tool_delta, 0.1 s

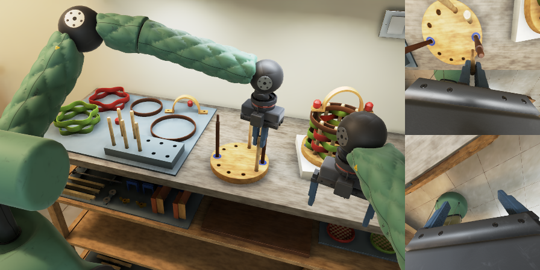R 301 580 540, 0 100 0, 85 0 -53, 110. L 159 581 809, 0 100 1, 85 1 -53, 11. Camera 718, -1 57 82, 100 1 0

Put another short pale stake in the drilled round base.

R500500500 L501500506500500500489
